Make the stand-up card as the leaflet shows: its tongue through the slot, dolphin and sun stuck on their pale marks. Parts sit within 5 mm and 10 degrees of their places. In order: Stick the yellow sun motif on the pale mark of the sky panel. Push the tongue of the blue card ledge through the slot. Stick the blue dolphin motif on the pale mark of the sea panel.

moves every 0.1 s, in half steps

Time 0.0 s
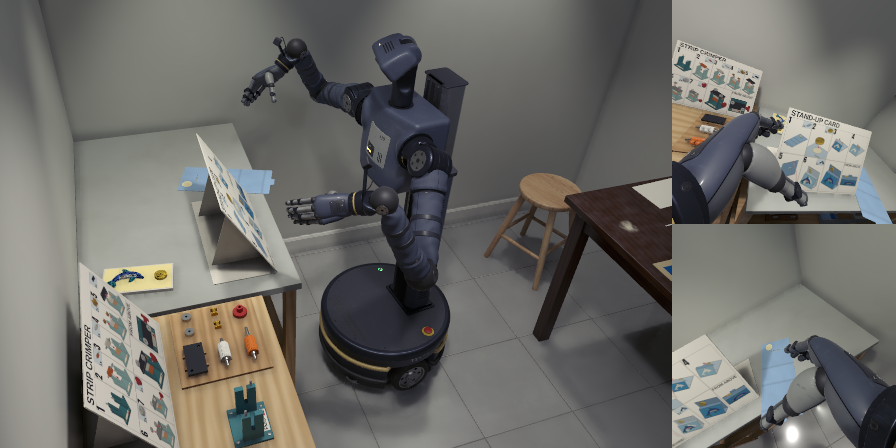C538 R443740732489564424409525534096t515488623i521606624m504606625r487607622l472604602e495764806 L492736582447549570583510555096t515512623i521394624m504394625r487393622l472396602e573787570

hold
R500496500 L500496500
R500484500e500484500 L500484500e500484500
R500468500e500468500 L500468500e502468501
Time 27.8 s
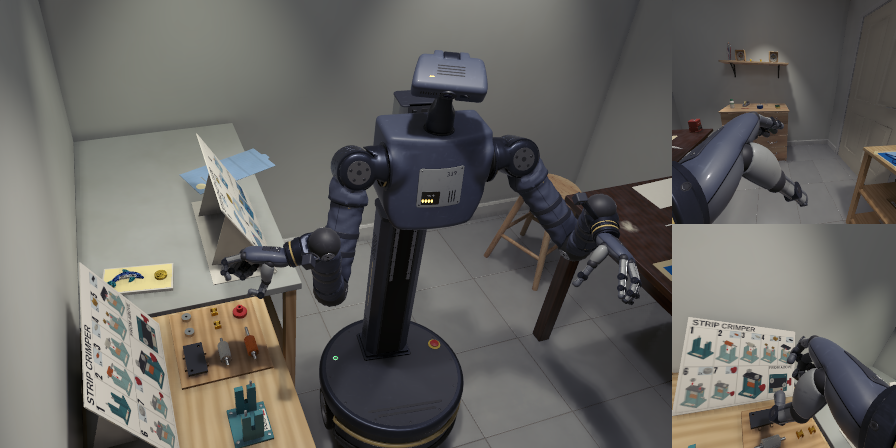C538 R453738499448579468415454526028t516517607i516577607m506544575r490540566l478539559e509783547 L656724494457563435451544575096t515512623i521394624m504394625r487393622l472396602e684769588

R407528550500532480500e491488478 L489518482494490485500
R407528550500532480500e501482468 L489518482492490487500
R410530550500532480500e503478460 L490520483492490487500
R410530550499534482500e493474457 L490520483492490487500
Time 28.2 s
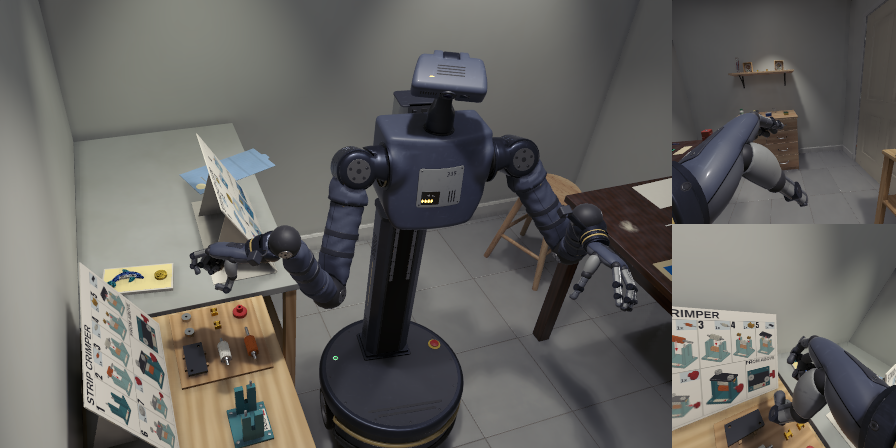C538 R433745510454586479417467545028t516517607i516577607m506544575r490540566l478539559e508779541 L654728490469564430451553569096t515512623i521394624m504394625r487393622l472396602e679773588

R410530550499532482500 L488518483492490487500
R412532554500532480500 L488518483492490487500
R415534559500532480500 L488518483492490487500
R425538569499532482500 L489520482492490487500
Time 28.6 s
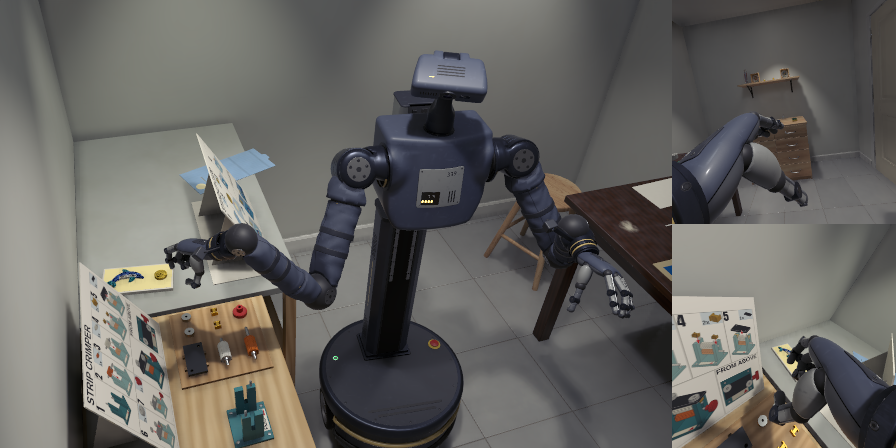C538 R415753521464592489426479564028t516517607i516577607m506544575r490540566l478539559e500773535 L652732486480562424452561563096t515512623i521394624m504394625r487393622l472396602e674777587

R436542574500530483500 L490520483492490487500
R448546581500530483500 L490518483494492488500
R456548585500530483500e460494517 L491516486496492489500
R459548587500528483500e459496521
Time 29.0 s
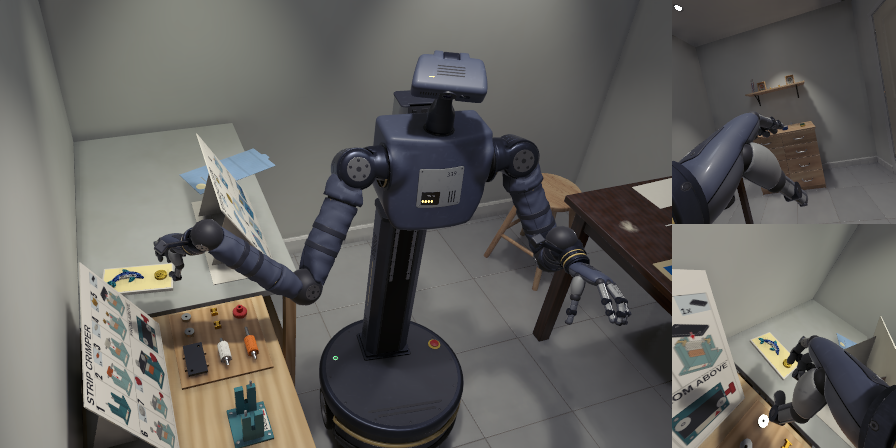C538 R403763538475597496440488579028t516517607i516577607m506544575r490540566l478539559e491771536 L650735482491560421454568557096t515512623i521394624m504394625r487393622l472396602e668780587

R461548588499528484500e459492521 L498502499498498496500
R462548589498528483500e459490521
R462550589499528482500 L500500500500500500500
R462550587500528483500
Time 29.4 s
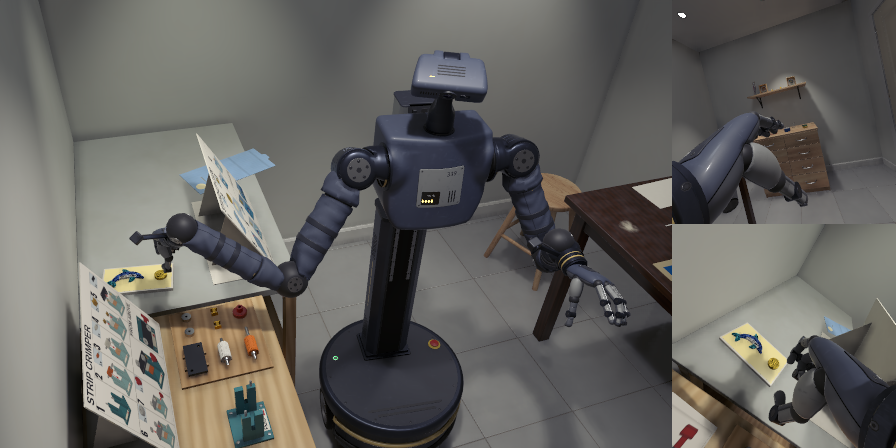C538 R395773557487599499457496590028t516517607i516577607m506544575r490540566l478539559e481768541 L650736482493560420455569556096t515512623i521394624m504394625r487393622l472396602e667780587

R462552587500526483500
R464558583499526484500 L500500500
R470562573500524487500
R482560544500514493500
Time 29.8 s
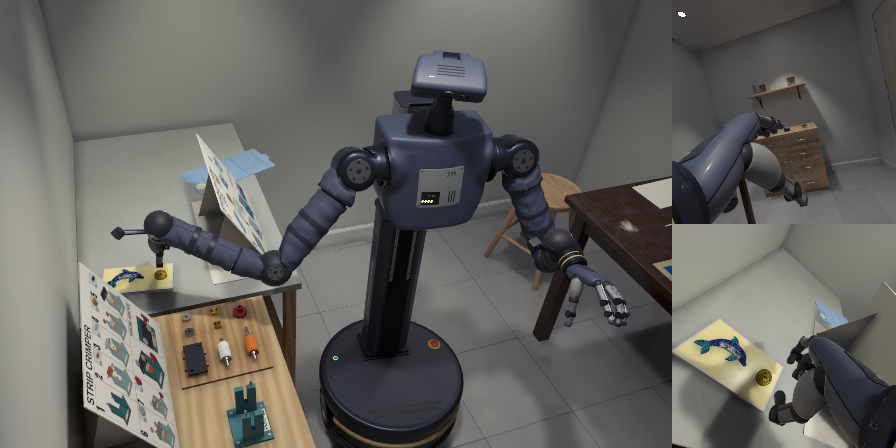C538 R387786575499600499474500597028t516517607i516577607m506544575r490540566l478539559e471764546 L650736482493560420454569556096t515512623i521394624m504394625r487393622l472396602e667780587

R492552517
R500532503
R500512500
R500502500
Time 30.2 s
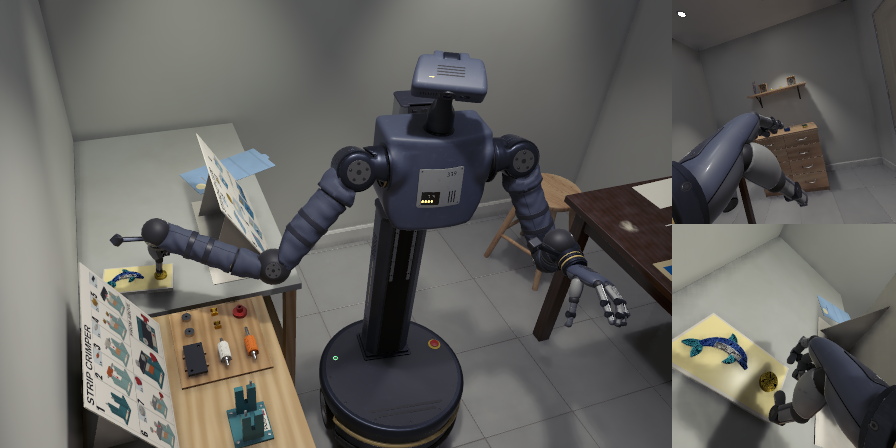C538 R386793577500600500476500597028t516517607i516577607m506544575r490540566l478539559e471765548 L650736482493560420454569556096t515512623i521394624m504394625r487393622l472396602e667780587

hold
hold
hold
R499520502
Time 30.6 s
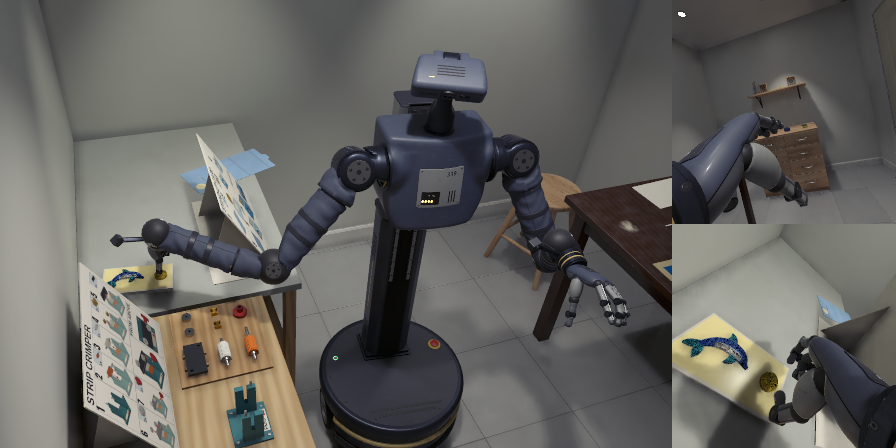C538 R386794577500600500476500597028t516517607i516577607m506544575r490540566l478539559e471766548 L650736482493560420454569556096t515512623i521394624m504394625r487393622l472396602e667780587

R498542503
R498548503
R498540503
R499534502
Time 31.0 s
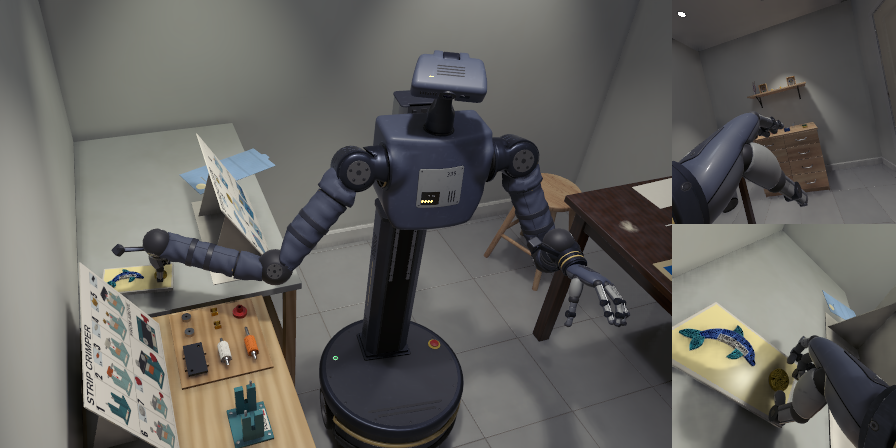C538 R386803577500600500476500597028t516517607i516577607m506544575r490540566l478539559e472767550 L650736482493560420454569556096t515512623i521394624m504394625r487393622l472396602e667780587

R500526500
R503516500
hold
R500500500
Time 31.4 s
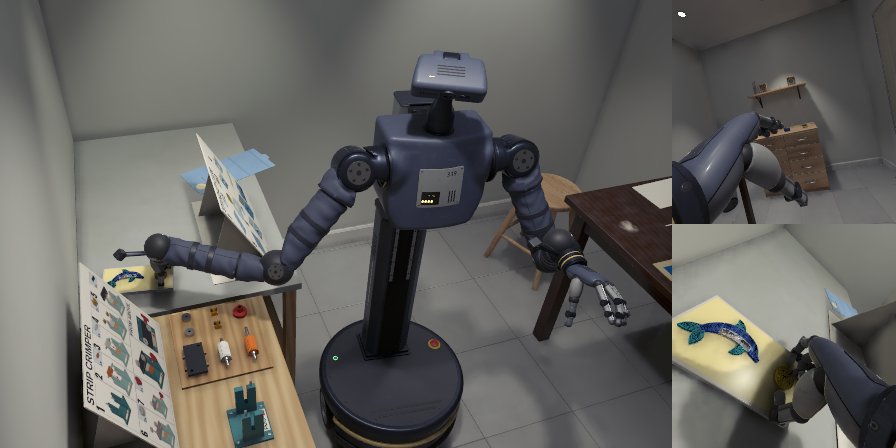C538 R386806577500600500476500597028t516517607i516577607m506544575r490540566l478539559e473768550 L650736482493560420454569556096t515512623i521394624m504394625r487393622l472396602e667780587

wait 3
Rt500505500i500495501
hold
Rt501504500i501495500
Rt501502500i501495500
